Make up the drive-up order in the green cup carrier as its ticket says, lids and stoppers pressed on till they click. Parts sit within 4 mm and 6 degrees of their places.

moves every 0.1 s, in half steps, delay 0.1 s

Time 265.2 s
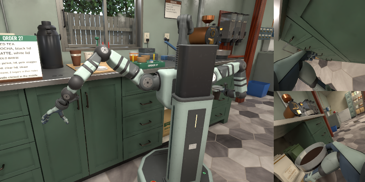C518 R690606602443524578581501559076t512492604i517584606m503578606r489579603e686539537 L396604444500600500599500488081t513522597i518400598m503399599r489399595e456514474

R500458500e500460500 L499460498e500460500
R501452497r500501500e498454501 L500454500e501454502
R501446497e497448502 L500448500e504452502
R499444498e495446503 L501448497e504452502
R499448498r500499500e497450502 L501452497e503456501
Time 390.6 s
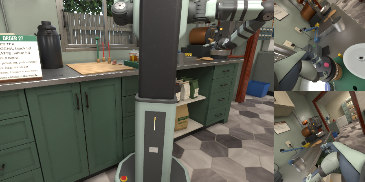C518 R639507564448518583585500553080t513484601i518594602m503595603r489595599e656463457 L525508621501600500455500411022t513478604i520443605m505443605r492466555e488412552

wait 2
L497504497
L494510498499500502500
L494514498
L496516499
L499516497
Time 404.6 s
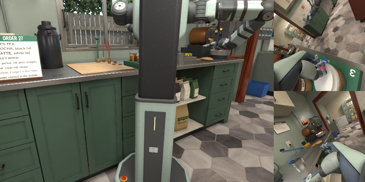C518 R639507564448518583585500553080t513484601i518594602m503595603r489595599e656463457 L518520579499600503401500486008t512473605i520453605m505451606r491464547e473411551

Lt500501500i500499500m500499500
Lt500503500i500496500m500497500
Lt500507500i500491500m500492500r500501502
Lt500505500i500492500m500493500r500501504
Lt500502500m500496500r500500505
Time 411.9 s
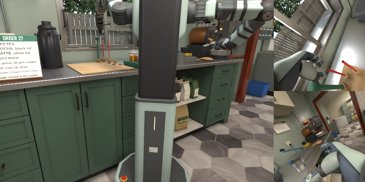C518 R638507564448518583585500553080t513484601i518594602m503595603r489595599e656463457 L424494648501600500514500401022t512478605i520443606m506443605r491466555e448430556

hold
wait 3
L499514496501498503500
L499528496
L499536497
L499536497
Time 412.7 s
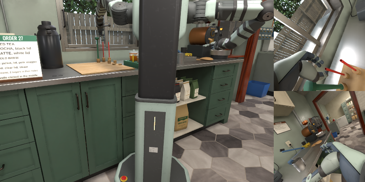C518 R638507564448518583585500553080t513484601i518594602m503595603r489595599e656463457 L424498648500600501515501401022t512478605i520443606m506443605r491466555e449430556

L499530497
L501522498
L501510498
hold
hold
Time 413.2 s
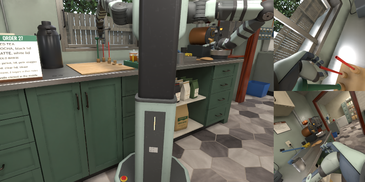C518 R638507564448518583585500553080t513484601i518594602m503595603r489595599e656463457 L424504648500600501515501401022t512478605i520443606m506443605r491466555e448434557

hold
L501498496498500499500t500497500i500506500m500504500
Lt500495500i500507500m500505500
Li500507500m500506500
Lt500495500i500507499m500506500
Lt500495500i500507500m500506500
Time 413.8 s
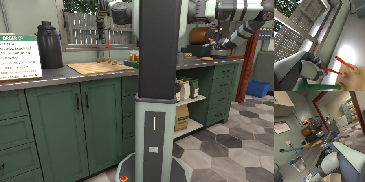C518 R638507564448518583585500553080t513484601i518594602m503595603r489595599e656463457 L424504648500600500515500401012t512474605i520450606m506448606r491466555e448434558

L499498497500502500500t500495500i500507500m500506500
Lt500495500i499506500m500506500
Lt500495500i499504499m500505500
Lt500497499i499503499m499502499
Lt501495498i499503499r500500498
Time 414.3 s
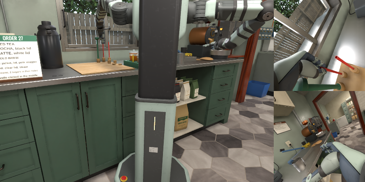C518 R638507564448518583585500553080t513484601i518594602m503595603r489595599e656463457 L424504648500600500514500401001t512470605i520457606m506455606r491466555e448434558

L501496498
L501478498t501493498i500504499m500504498r500500497
L499454497
L499434496
L502426492
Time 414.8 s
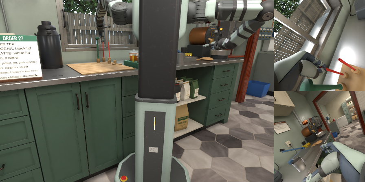C518 R638507564448518583585500553080t513484601i518594602m503595603r489595599e656463457 L424498648500600500514500401000t513468604i521459605m505455605r491466552e448432557

L515424480t499496499r500499499
L529430461500502500500
L550438443500504500500
L565446428500506500500
L577454424500506500500e523422430
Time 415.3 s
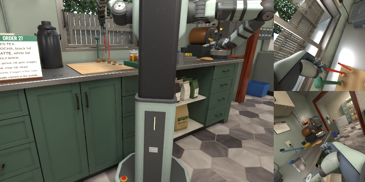C518 R638507564448518583585500553080t513484601i518594602m503595603r489595599e656463457 L431481639500600500512500401000t513468605i521460605m505455605r491465551e451417548

L583460426500506500500e524434432
L589466434498506499500
L593470440498508499500
L597474445498508499500
L600474450500506500500
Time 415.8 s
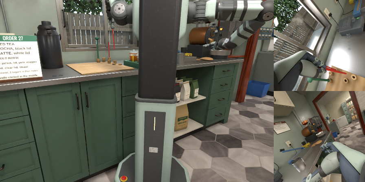C518 R638507564448518583585500553080t513484601i518594602m503595603r489595599e656463457 L454471622499600500506500400000t513468605i521460605m505455605r491465551e459399531

L602476457500506500500
L606480465500508500500
L607484474499508497500
L605486479499506497500
L593492486500506500500
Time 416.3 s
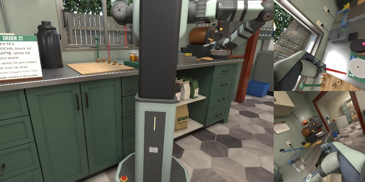C518 R639507564448518583585500553080t513484601i518594602m503595603r489595599e656463457 L482466613500600500500500400000t513468605i521460605m505455605r491465551e471392521

L576500491500504500500
L552506496
L530508497501502498500
L511506497
hold
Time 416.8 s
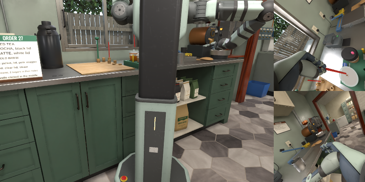C518 R639507564448518583585500553080t513484601i518594602m503595603r489595599e656463457 L498467611500600500497500400000t513468605i521460605m505455605r491465551e480391521

hold
hold
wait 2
L496498499
L494498500
hold
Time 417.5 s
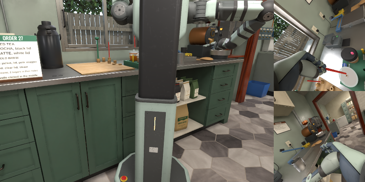C518 R639507564448518583585500553080t513484601i518594602m503595603r489595599e656463457 L498467611500600500497500400000t513468605i521460605m505455605r491465551e480391521

hold
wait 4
L496510499497500503500
L496520499496500507500
L498522499
L498520499
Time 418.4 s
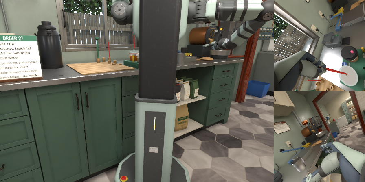C518 R639507564448518583585500553080t513484601i518594602m503595603r489595599e656463457 L497469612498600499497499400000t513468605i521460605m505455605r491465551e481392523

L496518499500500500500
L497518497
hold
L497504497
hold
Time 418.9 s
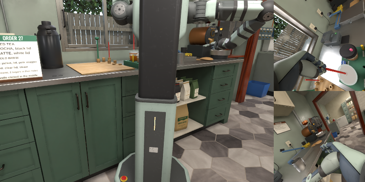C518 R639507564448518583585500553080t513484601i518594602m503595603r489595599e656463457 L497473612497600498497498400000t513468605i521460605m505455605r491465551e482393525

hold
L499518497
L499536497t500495498i499502499
L498552499
L496556499
L496560499
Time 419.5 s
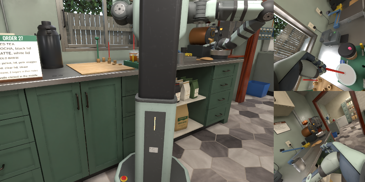C518 R639507564448518583585500553080t513484601i518594602m503595603r489595599e656463457 L497480612497600498497498400000t513468604i520460605m505455605r491465551e482394528

L496558499
L497558497
L497556497
L499548497
L499538497
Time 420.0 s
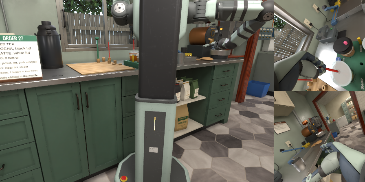C518 R639507564448518583585500553080t513484601i518594602m503595603r489595599e656463457 L497495612497600498497498400000t513468604i520460605m505455605r491465551e483399536

L499528497
L497524497
hold
L496504499
hold
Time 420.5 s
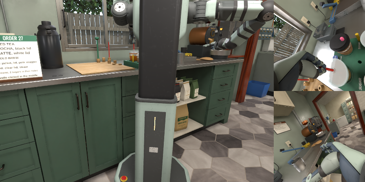C518 R639507564448518583585500553080t513484601i518594602m503595603r489595599e656463457 L497503612497600498497498400000t513468604i520460605m505455605r491465551e484402541

hold
hold
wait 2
L501502498
L501506496
L501508496
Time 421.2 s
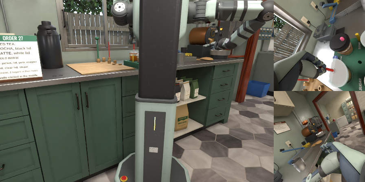C518 R639507564448518583585500553080t513484601i518594602m503595603r489595599e656463457 L497503612497600498497498400000t513468604i520460605m505455605r491465551e484402541

L499506497
hold
hold
hold
Lt500497499i499501500m500502499
Lt499501500i500495501m500497500r500501501
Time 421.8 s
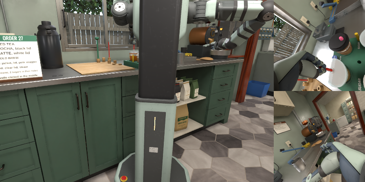C518 R639507564448518583585500553080t513484601i518594602m503595603r489595599e656463457 L498504612497600498497498400000t513468604i520460605m505455605r491465551e485403542

Lt499507500i501489501m500492500r500501503
Lt499508500i500489500m500491500r500501504
Li501487499m500491500
Li500489498m500494499
Li499492498
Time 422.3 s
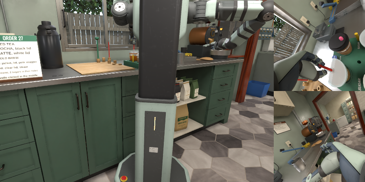C518 R639507564448518583585500553080t513484601i518594602m503595603r489595599e656463457 L498504612497600498497498400014t512474604i521449605m505447605r491466555e485403542

Li499499500m500499500
Li499502501m500501500
hold
Lm500502500
Li500501500
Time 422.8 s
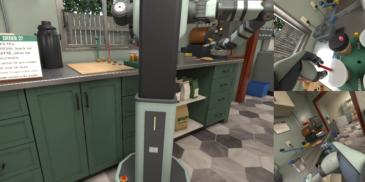C518 R639507564448518583585500553080t513484601i518594602m503595603r489595599e656463457 L498504612497600498497498400019t512476604i520444605m505444605r491466555e485403542

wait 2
L501500503
L506500506
L510500503
L510498495
L506498489
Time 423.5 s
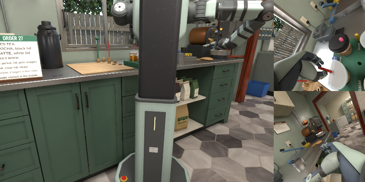C518 R639507564448518583585500553080t513484601i518594602m503595603r489595599e656463457 L499505613497600498497498400018t512476604i520445605m505446605r491466555e486403543

L498498487
L495500488
hold
L497498497
hold
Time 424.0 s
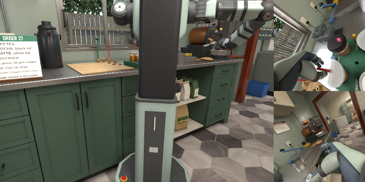C518 R639507564448518583585500553080t513484601i518594602m503595603r489595599e656463457 L500505611497600498497498400018t512476604i520445605m505446605r491466555e486402542

L497498501
L499500504
L492500504
L485500500
L484500497
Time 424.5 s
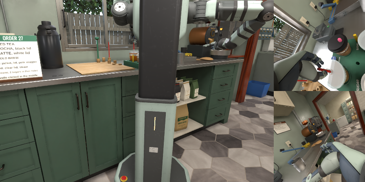C518 R639507564448518583585500553080t513484601i518594602m503595603r489595599e656463457 L499505612497600498497498400018t512476604i520445605m505446605r491466555e486403542

L487498496
L490498497
hold
hold
hold
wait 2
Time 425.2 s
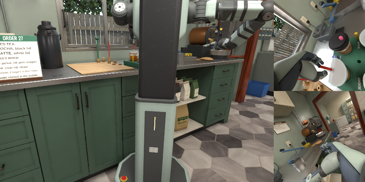C518 R639507564448518583585500553080t513484601i518594602m503595603r489595599e656463457 L497505611497600498497498400018t512476604i520445605m505446605r491466555e484403542

hold
L497482497
L497466497
L497462497
L497472497
L497484497
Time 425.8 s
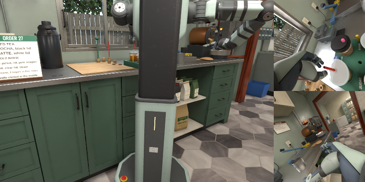C518 R639507564448518583585500553080t513484601i518594602m503595603r489595599e656463457 L497499611497600498497498400018t512476604i520445605m505446605r491466555e484400539

hold
hold
hold
hold
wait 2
L491484501t500502500i500498500m500498500
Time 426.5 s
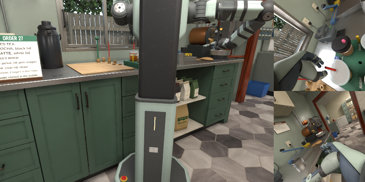C518 R639507564448518583585500553080t513484601i518594602m503595603r489595599e656463457 L497498611497600498497498400018t512476604i520445605m505446605r491466555e484399537

L480470508
L455466523
L428474536
L407480548503500499500
L401488554
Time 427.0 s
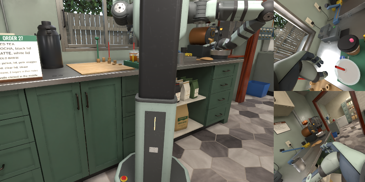C518 R639507564448518583585500553080t513484601i518594602m503595603r489595599e656463457 L489492616497600498497498400022t512478604i520443605m505444605r491466555e478399537

L399494554
L401496552501500498500
L399498552
L399500554
L401504552503500499500
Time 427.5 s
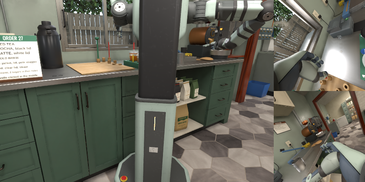C518 R639507564448518583585500553080t513484601i518594602m503595603r489595599e656463457 L464490630498600499497499400022t512478604i520443605m505444605r491466555e464406543

L404508551
L417512543
L433512533
L455514521
L473514512503498499500
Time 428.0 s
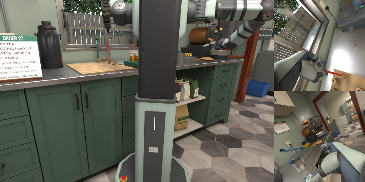C518 R638507564448518583585500553080t513484601i518594602m503595603r489595599e656463457 L441492643499600500497500400022t512478604i520443605m505444605r491466555e454419552

L488508505
hold
hold
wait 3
L503500499
hold
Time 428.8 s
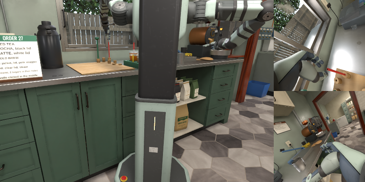C518 R638507564448518583585500553080t513484601i518594602m503595603r489595599e656463457 L438495645499600501498501400022t512478604i520443605m505444605r491466555e452423553

hold
hold
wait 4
L499512497498502499500
L497526497
L496536499
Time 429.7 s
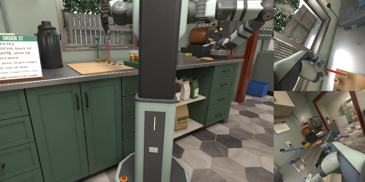C518 R638507564448518583585500553080t513484601i518594602m503595603r489595599e656463457 L438495645499600500498500400022t512478604i520443605m505444605r491466555e452424554

L498536499
L499528497
L499520496
hold
hold
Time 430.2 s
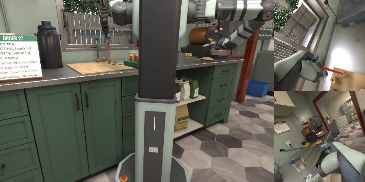C518 R638507564448518583585500553080t513484601i518594602m503595603r489595599e656463457 L438504645500600500497500400022t512478604i520443605m505444605r491466555e451427556

hold
L500500500501500498500t500497500i500503500m500503500
Lt500495500i500504500m500504500
Li500504500m500504500
Lt500496500i500504500m500504500
